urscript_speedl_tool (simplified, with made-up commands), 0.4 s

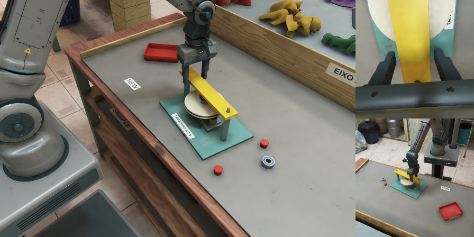R 57 518 712, 0 100 0, -88 0 -48, 58. Base. Camera 661, 0 70 71, 100 0 0

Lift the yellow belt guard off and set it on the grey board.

speedl(in_tool([0.001, -0.002, 0.001, 0.00, 0.00, 0.00]), a=5)
rq_move(175)
set_base([0.000, 0.000, 0.000])
